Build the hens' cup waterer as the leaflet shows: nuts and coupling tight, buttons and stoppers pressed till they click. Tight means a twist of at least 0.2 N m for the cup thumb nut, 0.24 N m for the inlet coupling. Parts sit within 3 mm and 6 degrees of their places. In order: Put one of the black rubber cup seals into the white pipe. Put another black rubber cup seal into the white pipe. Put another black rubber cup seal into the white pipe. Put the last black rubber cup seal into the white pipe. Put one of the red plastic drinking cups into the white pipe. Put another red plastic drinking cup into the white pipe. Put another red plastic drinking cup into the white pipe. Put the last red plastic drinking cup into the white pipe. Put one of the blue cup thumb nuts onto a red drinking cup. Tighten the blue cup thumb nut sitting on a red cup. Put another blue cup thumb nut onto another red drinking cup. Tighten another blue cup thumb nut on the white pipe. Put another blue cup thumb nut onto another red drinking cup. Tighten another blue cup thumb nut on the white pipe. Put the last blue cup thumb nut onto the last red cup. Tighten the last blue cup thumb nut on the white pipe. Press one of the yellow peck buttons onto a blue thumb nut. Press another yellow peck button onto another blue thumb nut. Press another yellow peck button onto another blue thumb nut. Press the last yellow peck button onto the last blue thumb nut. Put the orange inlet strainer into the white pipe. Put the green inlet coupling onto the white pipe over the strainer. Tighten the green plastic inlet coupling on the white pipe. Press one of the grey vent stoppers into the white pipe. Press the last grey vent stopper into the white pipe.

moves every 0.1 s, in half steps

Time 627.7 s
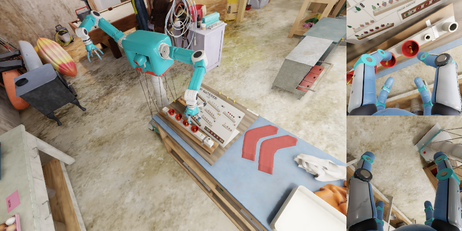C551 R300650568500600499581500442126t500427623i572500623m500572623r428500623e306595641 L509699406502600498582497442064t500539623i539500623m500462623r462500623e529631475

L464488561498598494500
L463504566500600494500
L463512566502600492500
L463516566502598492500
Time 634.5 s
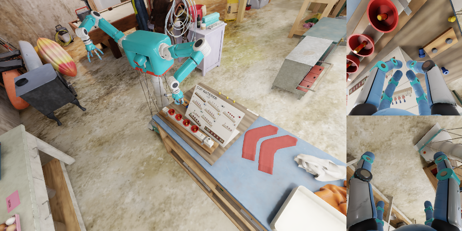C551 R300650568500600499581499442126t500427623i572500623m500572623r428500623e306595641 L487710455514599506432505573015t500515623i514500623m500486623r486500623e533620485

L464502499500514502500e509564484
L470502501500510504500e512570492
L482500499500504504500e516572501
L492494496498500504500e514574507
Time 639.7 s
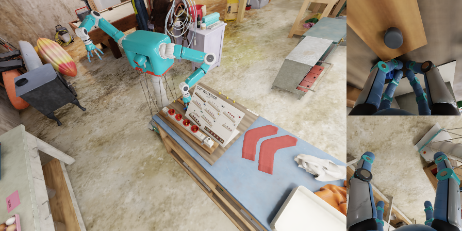C551 R300650568500600499581499442126t500427623i572500623m500572623r428500623e306595641 L506747474516597482550508586013t500513623i513500623m500487623r487500623e552663518

L482498489
L480498489
L480498491
L482496491
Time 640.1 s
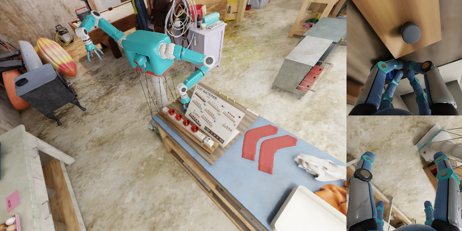C551 R300650568500600499581499442126t500427623i572500623m500572623r428500623e306595641 L502747472516597482550508586013t500513623i513500623m500487623r487500623e550666514

L482498491
L482496491
L486490495
L492484498
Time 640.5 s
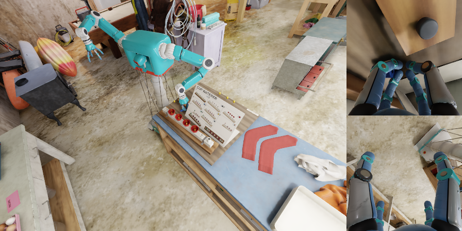C551 R300650568500600499581499442126t500427623i572500623m500572623r428500623e306595641 L498747470516597482550508586013t500513623i513500623m500487623r487500623e548668511

L496472502
L498462504e506482500
L486456505
L474452505
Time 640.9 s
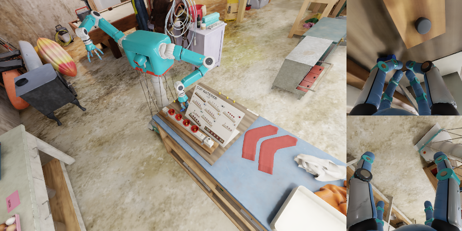C551 R300650569500600499581500442126t500427623i572500623m500572623r428500623e306595641 L496739470515597482550508586013t500513623i513500623m500487623r487500623e549665510

L470456503
L474466503
L484480503
hold
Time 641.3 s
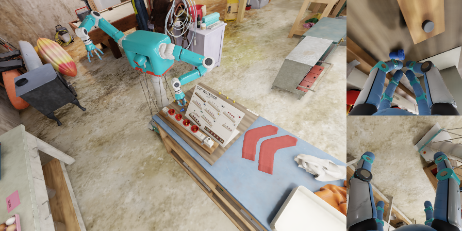C551 R300650568500600499581500442126t500427623i572500623m500572623r428500623e306595641 L491732471516597482550508586013t500513623i513500623m500487623r487500623e548664506

hold
hold
hold
L500498500
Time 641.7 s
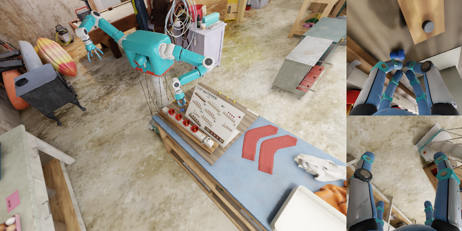C551 R300650568500600499581499442126t500427623i572500623m500572623r428500623e306595641 L491732471515597482550508586013t500513623i513500623m500487623r487500623e547664506

hold
L498500498
hold
L500498500
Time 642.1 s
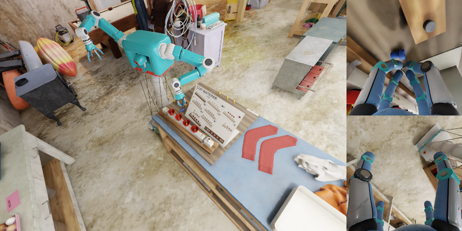C551 R300650568500600499581499442126t500427623i572500623m500572623r428500623e306595641 L490733471515597482550508586013t500513623i513500623m500487623r487500623e547664506

hold
L502496502502500502500t500504500i504500500m500495500r495500500
L502488498504496506500t500512500i513500500m500487500r487500500
L504482496506490512500t500513500i514500500m500486500r486500500
